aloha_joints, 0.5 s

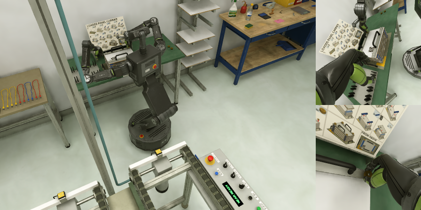R joints 118 30 -114 111 74 -87 114, 496 -142 1023, 1 1 -100, 83 -56 1, 18, tips 14 30 123, 20 60 125, 4 66 126, -13 57 122, -28 59 110. L joints 72 69 -25 115 117 -100 -11, 341 276 1164, 0 0 -100, -43 90 0, 50, tips 15 -15 124, 21 -79 125, 4 -79 125, -13 -80 121, -28 -81 110. Torso joints 407. Base. Camera -1395 1066 2442, 52 -45 -73, -66 -75 -1
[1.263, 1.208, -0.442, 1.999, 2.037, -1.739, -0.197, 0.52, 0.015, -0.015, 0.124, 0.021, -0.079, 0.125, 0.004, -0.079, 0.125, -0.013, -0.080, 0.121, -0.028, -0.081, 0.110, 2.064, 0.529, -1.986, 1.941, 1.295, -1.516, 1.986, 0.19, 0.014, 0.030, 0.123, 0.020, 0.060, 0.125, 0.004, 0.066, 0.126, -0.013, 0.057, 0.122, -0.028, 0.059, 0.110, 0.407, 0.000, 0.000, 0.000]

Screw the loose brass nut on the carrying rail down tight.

[1.261, 1.210, -0.441, 1.998, 2.038, -1.738, -0.200, 0.52, 0.015, -0.014, 0.124, 0.021, -0.079, 0.125, 0.004, -0.079, 0.125, -0.012, -0.080, 0.121, -0.028, -0.081, 0.110, 2.037, 0.394, -1.985, 1.768, 1.467, -1.698, 2.280, 0.02, 0.024, 0.070, 0.103, 0.019, 0.036, 0.114, 0.005, 0.047, 0.117, -0.013, 0.057, 0.122, -0.028, 0.060, 0.110, 0.407, 0.000, 0.000, -0.001]
